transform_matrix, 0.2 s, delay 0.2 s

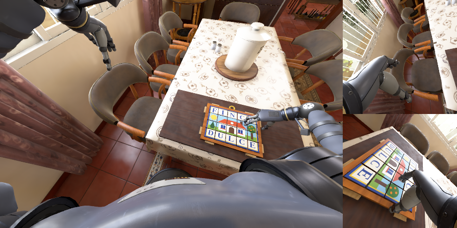R 325 -542 57, 2 4 -100, 49 87 4, 85, tips 15 -4 125, 24 97 126, 6 96 126, -10 40 59, -21 39 54. L 539 131 420, 0 0 -100, -100 0 0, 96, tips 15 12 123, 21 -106 124, 4 -106 125, -13 -107 122, -28 -104 102. Base. Camera 118 -13 653, 53 -10 -84, -18 -98 0
right matrix: -0.869 0.494 0.021 0.325 0.494 0.869 0.038 -0.542 0.000 0.044 -0.999 0.057; gripper: 0.085; thumb: 0.015 -0.004 0.125; index: 0.024 0.097 0.126; middle: 0.006 0.096 0.126; ring: -0.010 0.040 0.059; little: -0.021 0.039 0.054
left matrix: 0.000 -1.000 -0.001 0.539 -1.000 0.000 0.000 0.131 0.000 0.001 -1.000 0.420; gripper: 0.096; thumb: 0.015 0.012 0.123; index: 0.021 -0.106 0.124; middle: 0.004 -0.106 0.125; ring: -0.013 -0.107 0.122; little: -0.028 -0.104 0.102
base: 0.000 0.000 0.000

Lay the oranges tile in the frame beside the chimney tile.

right matrix: -0.827 0.562 0.015 0.304 0.563 0.826 0.030 -0.586 0.004 0.033 -0.999 0.094; gripper: 0.096; thumb: 0.015 -0.013 0.123; index: 0.024 0.106 0.125; middle: 0.006 0.107 0.125; ring: -0.010 0.041 0.063; little: -0.021 0.039 0.058
